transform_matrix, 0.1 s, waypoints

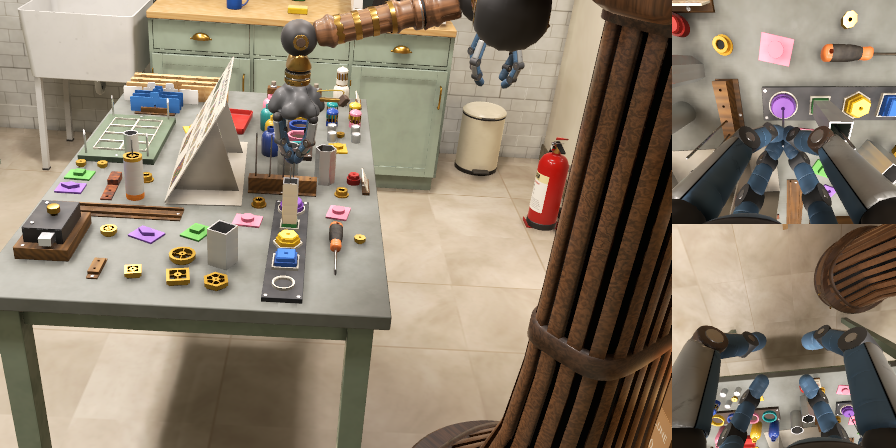R 525 -302 307, 0 0 -100, 0 100 0, 69, tips 0 -45 179, 44 0 179, 0 44 179, -44 0 179. L 638 252 162, 0 0 -100, -99 -11 0, 1, tips 0 9 180, 10 0 180, 0 -11 180, -9 0 180. Base. Camera -680 1238 872, 67 -57 -48, -62 -78 6
right matrix: -1.000 0.000 -0.001 0.525 0.000 1.000 0.001 -0.302 0.001 0.001 -1.000 0.307; gripper: 0.069; thumb: 0.000 -0.045 0.179; index: 0.044 0.000 0.179; middle: 0.000 0.044 0.179; ring: -0.044 0.000 0.179
left matrix: 0.110 -0.994 -0.001 0.638 -0.994 -0.110 -0.003 0.252 0.003 0.001 -1.000 0.162; gripper: 0.001; thumb: 0.000 0.009 0.180; index: 0.010 0.000 0.180; middle: 0.000 -0.011 0.180; ring: -0.009 0.000 0.180
base: 0.000 0.000 0.000

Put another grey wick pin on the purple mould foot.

right matrix: -1.000 0.000 0.000 0.525 0.000 1.000 0.000 -0.302 0.000 0.000 -1.000 0.308; middle: 0.000 0.045 0.179; ring: -0.045 0.000 0.179
left matrix: 0.110 -0.994 -0.001 0.648 -0.994 -0.110 -0.003 0.247 0.003 0.002 -1.000 0.217; gripper: 0.019; thumb: 0.000 0.019 0.179; index: 0.020 0.000 0.179; middle: 0.000 -0.021 0.179; ring: -0.020 0.000 0.179
